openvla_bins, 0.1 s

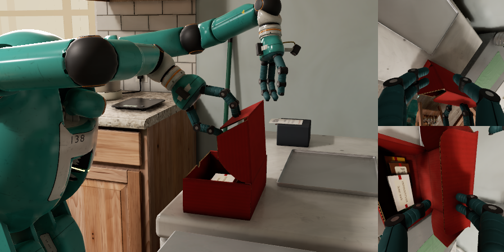R 84 -8 1089, 75 65 -8, 59 -72 -37, 47, tips 0 -28 146, 12 36 146, -12 37 145. L 227 -88 1201, 7 99 -13, 21 -14 -97, 46, tips 0 32 145, 12 -31 146, -12 -31 146. Base. Camera 435, -1 -97 -23

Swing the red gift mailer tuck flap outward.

127 128 128 128 127 131 80 128 128 128 128 127 128 128 127 128 128 128 128 128 128 128 92 128 128 128 128 128 128 128 128 128 128 128 128
